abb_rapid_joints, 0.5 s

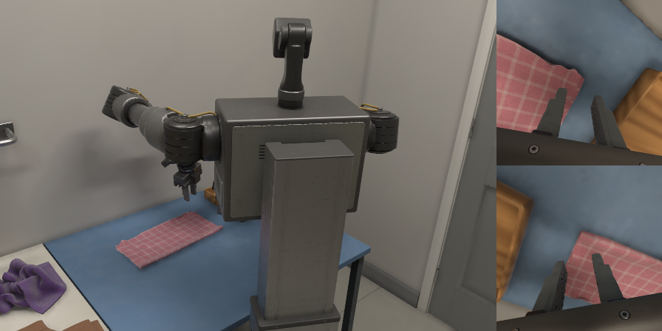R joints 81 -12 -108 85 -67 -19 116, 444 104 890, 17 13 -98, -93 36 -11, 32. L joints 90 29 -120 100 -51 -14 25, 545 205 897, 20 -9 -98, 72 -66 21, 32. Torso joints 822. Base. Camera -1062 354 1755, 89 -20 -41, -21 -98 4
T_ROB_R: MoveAbsJ [80.5,-11.8,-107.6,85.4,-67.3,-18.5,116.3], vmax, fine, tool0;
T_ROB_R: g_MoveTo 32.1;
T_ROB_L: MoveAbsJ [89.9,29.1,-119.5,99.6,-51.4,-13.5,25.5], vmax, fine, tool0;
T_ROB_L: g_MoveTo 31.6;
Set_torso [822.4];
Set_base [0.0,0.0,0.0];

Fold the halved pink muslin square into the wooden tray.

T_ROB_R: MoveAbsJ [80.5,-11.8,-107.4,85.4,-67.4,-18.6,116.3], vmax, fine, tool0;
T_ROB_L: MoveAbsJ [89.9,29.2,-119.4,99.6,-51.5,-13.5,25.4], vmax, fine, tool0;
Set_torso [799.5];
Set_base [0.1,0.0,0.0];
